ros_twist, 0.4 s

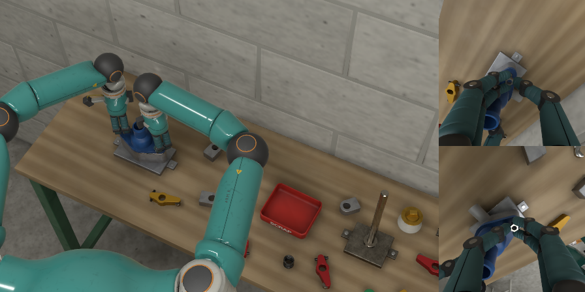R 568 -42 90, 1 0 -100, -84 -54 -1, 1, tips 0 -9 145, 12 9 146, -12 9 146. L 610 60 100, 0 0 -100, 98 18 0, 2, tips 0 10 145, 12 -10 146, -12 -9 146. Base. Camera -470 -372 1677, 55 9 -83, 10 -99 -4

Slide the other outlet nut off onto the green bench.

right_twist: {linear: {x: 0.000, y: -0.001, z: 0.024}, angular: {x: 0.00, y: 0.00, z: 0.00}}
right_gripper: {position: 0.000}
right_thumb: {thumb_x: 0.000, thumb_y: 0.000, thumb_z: 0.000}
right_index: {index_x: 0.000, index_y: 0.000, index_z: 0.000}
right_middle: {middle_x: 0.000, middle_y: 0.000, middle_z: 0.000}
left_twist: {linear: {x: 0.000, y: 0.000, z: 0.000}, angular: {x: 0.00, y: 0.00, z: 0.00}}
left_gripper: {position: 0.000}
left_thumb: {thumb_x: 0.000, thumb_y: 0.000, thumb_z: 0.000}
left_index: {index_x: 0.000, index_y: 0.000, index_z: 0.000}
left_middle: {middle_x: 0.000, middle_y: 0.000, middle_z: 0.000}
cmd_vel: {linear: {x: 0.000, y: 0.000}, angular: {z: 0.000}}
